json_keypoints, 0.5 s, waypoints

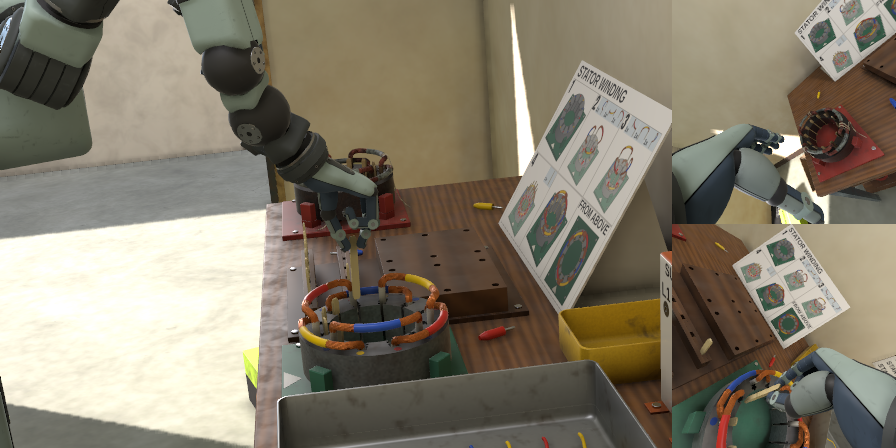R 378 -383 160, 0 2 -100, 100 -9 0, 0, tips 12 31 104, 13 50 106, 6 36 61, -8 34 54. L 424 234 298, 1 0 -100, -100 0 -1, 81, tips 13 10 103, 18 -89 104, 3 -89 105, -11 -90 102. Base. Camera -48 -1507 574, 32 89 -31, 92 -37 -10
{"right": {"points": [377.1, -384.5, 280.4, 367.5, -381.6, 160.4, 387.7, -383.5, 160.5], "thumb": [12.4, 30.6, 104.3], "index": [13.0, 50.4, 105.5], "middle": [5.7, 36.5, 61.4], "ring": [-8.3, 33.7, 54.3]}, "left": {"points": [423.2, 233.9, 417.7, 373.9, 234.1, 297.3, 474.5, 234.0, 298.1], "thumb": [12.6, 10.3, 103.3], "index": [17.7, -89.0, 104.3], "middle": [3.3, -89.5, 105.3], "ring": [-10.5, -90.1, 102.1]}, "base": [0.0, 0.0, 0.000]}

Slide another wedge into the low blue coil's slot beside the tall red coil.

{"right": {"points": [377.8, -380.0, 273.3, 368.8, -377.1, 153.2, 388.8, -379.1, 153.3], "thumb": [12.6, 31.0, 104.8], "index": [13.1, 49.4, 105.2], "middle": [5.7, 36.4, 61.2], "ring": [-8.3, 33.8, 54.2]}, "left": {"points": [423.1, 233.6, 417.7, 373.8, 234.0, 297.3, 474.4, 233.9, 298.1]}}
